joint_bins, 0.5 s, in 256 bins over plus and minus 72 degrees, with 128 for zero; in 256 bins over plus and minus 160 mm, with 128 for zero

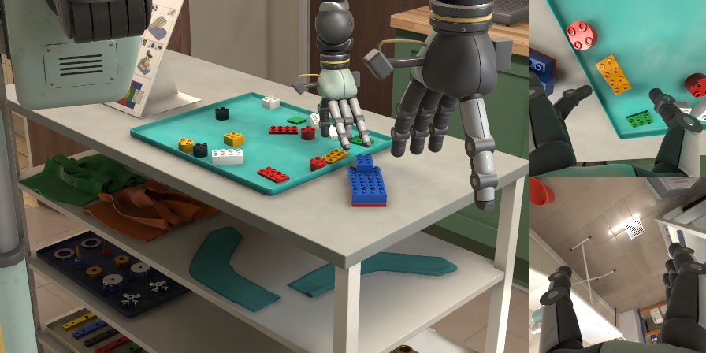R joints 3 129 -12 106 -70 36 17, 383 -551 345, 0 0 -100, 0 100 0, 126, tips 0 -75 145, 23 74 147, 0 74 147, -23 74 147. L joints 89 40 -113 79 -63 8 43, 587 279 49, 0 -9 -100, -6 99 -9, 78, tips 0 54 145, 23 -101 131, 0 -43 144, -23 -100 131. Torso joints 821. Base. Camera -42 -1297 702, 26 88 -40, 96 -29 -1

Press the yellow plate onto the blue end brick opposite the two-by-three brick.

128 128 128 128 128 128 128 255 128 128 128 128 128 128 128 128 128 128 128 128 120 136 142 135 129 116 179 101 128 118 119 128 128 128 128 137 120 128 128 128 128 128 128 128
